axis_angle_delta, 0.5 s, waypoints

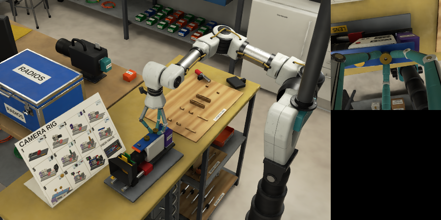R 490 170 181, 0 0 -100, -64 -76 0, 19, tips 0 -17 199, 14 8 199, -13 9 199. Base. Camera -245 1138 1300, 45 -63 -64, -81 -58 1

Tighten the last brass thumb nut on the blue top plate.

position: 0.0 0.0 0.1; rotation: 0.00 -0.01 -1.00 71.6; gripper: 0.5; thumb: 0.0 0.8 -0.2; index: -0.9 -0.6 -0.3; middle: 0.7 -0.6 -0.3
base: 0.0 0.0 0.0
